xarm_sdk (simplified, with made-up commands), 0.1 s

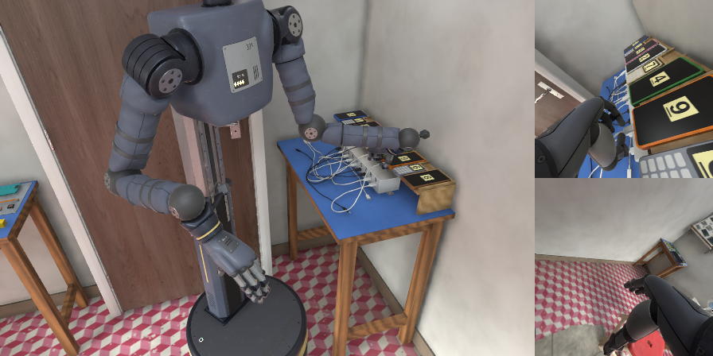R 340 -301 209, 0 0 -100, 99 17 0, 96, tips 15 -12 123, 21 106 124, 4 106 125, -13 107 122, -28 104 102. L 320 488 108, -13 11 -99, 89 -42 -16, 3, tips 11 -35 105, 18 -60 109, 6 -45 63, -10 -43 56, -22 -42 51. Base. Camera 752 -672 830, -55 64 -54, 78 62 -5
right.set_servo_cartesian([340.5, -300.6, 208.9, -179.8, 0.1, 99.9])
right.set_gripper_position(850)
right.move_thumb(15.0, -12.1, 123.0)
right.move_index(21.1, 105.7, 124.2)
right.move_middle(3.9, 106.4, 125.3)
right.move_ring(-12.6, 106.8, 121.6)
right.move_little(-28.2, 104.4, 102.2)
left.set_servo_cartesian([320.0, 488.0, 108.2, -170.6, -2.6, 64.6])
left.set_gripper_position(24)
left.move_thumb(11.1, -34.8, 105.0)
left.move_index(18.4, -60.1, 108.5)
left.move_middle(6.3, -45.0, 62.6)
left.move_ring(-10.1, -42.8, 56.2)
left.move_little(-22.1, -41.8, 51.2)
base.move(0.0, 0.0, 0.0)

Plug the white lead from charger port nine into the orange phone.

right.set_servo_cartesian([340.4, -300.3, 209.1, -179.8, 0.1, 99.9])
right.move_thumb(14.9, -12.0, 123.1)
right.move_index(21.1, 105.6, 124.3)
right.move_middle(3.9, 106.3, 125.3)
right.move_ring(-12.6, 106.7, 121.6)
right.move_little(-28.2, 104.3, 102.2)
left.set_servo_cartesian([308.0, 487.3, 124.1, -170.6, -2.6, 64.1])
left.set_gripper_position(47)
left.move_thumb(15.1, -32.8, 106.0)
left.move_index(17.4, -62.1, 107.5)
left.move_middle(6.3, -43.0, 69.6)
left.move_ring(-10.1, -41.8, 60.2)
left.move_little(-21.1, -39.9, 56.2)
base.move(-0.1, 0.0, 0.0)
